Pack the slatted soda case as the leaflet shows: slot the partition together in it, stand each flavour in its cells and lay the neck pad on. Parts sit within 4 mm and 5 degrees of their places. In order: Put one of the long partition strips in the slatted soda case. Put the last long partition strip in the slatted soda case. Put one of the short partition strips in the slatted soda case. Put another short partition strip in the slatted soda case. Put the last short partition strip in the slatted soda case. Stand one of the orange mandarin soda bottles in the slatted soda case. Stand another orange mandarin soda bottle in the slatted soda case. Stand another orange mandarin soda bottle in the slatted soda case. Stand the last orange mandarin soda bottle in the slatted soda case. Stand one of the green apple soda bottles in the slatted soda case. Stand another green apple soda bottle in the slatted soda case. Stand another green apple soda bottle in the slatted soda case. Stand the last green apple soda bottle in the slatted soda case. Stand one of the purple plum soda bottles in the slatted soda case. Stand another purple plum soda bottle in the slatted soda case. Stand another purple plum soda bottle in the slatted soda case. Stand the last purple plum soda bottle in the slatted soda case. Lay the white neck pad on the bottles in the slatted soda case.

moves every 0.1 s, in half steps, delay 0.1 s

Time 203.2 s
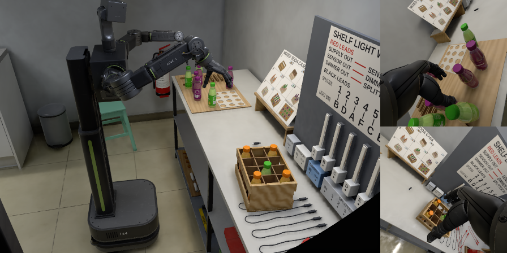C532 R527638561500600500598500518081t513490603i518589604m503590605r489590602l476588586e442626532 L496700783499600500405499532050t512492605i520430606m505429605r492466555l482468550e400653777

B491508523
B495505515
hold
hold
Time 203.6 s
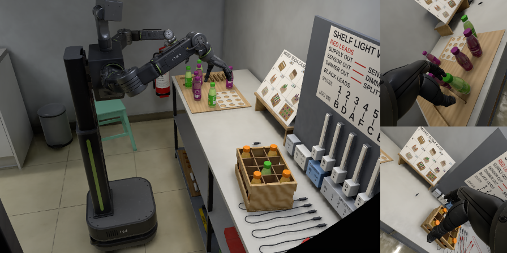C532 R528638573500600500597500524081t513490603i518589604m503590605r489590602l476588586e445626537 L483700792499600500404499526050t512492605i520430606m505429605r492466555l482468550e391653780

hold
hold
hold
hold
